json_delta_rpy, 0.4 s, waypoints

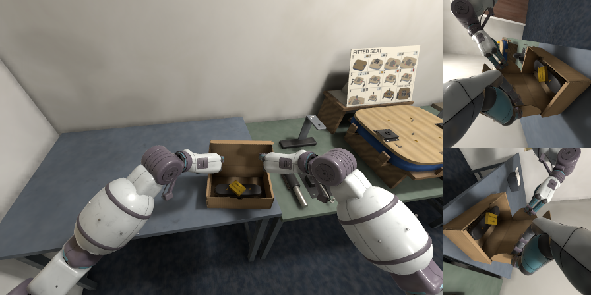R 655 -143 195, 76 -1 -65, 1 100 0, 0, tips 22 45 152, 30 62 154, 6 66 153. L 638 97 189, 75 8 -66, -12 99 -1, 0, tips 21 -48 152, 32 -65 154, 9 -67 153. Base. Head 5 44. Camera 149 7 740, 72 6 -69, 9 -100 0

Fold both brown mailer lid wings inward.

{"right": {"position": {"x": -28.2, "y": 5.9, "z": -27.3}, "rotation": {"roll": 2.2, "pitch": -12.1, "yaw": -5.6}, "thumb": {"thumb_x": 1.4, "thumb_y": 18.7, "thumb_z": -6.2}, "index": {"index_x": -1.1, "index_y": -12.3, "index_z": -5.4}, "middle": {"middle_x": 0.0, "middle_y": -2.9, "middle_z": -1.9}}, "left": {"position": {"x": -26.0, "y": -8.0, "z": -25.2}, "rotation": {"roll": -0.7, "pitch": -12.6, "yaw": 5.7}, "thumb": {"thumb_x": 1.1, "thumb_y": -19.1, "thumb_z": -7.0}, "index": {"index_x": -1.0, "index_y": 9.8, "index_z": -4.0}, "middle": {"middle_x": -0.9, "middle_y": 8.1, "middle_z": -4.1}}, "base": {"forward": -0.1, "left": 0.0, "turn_left": 0.0}}
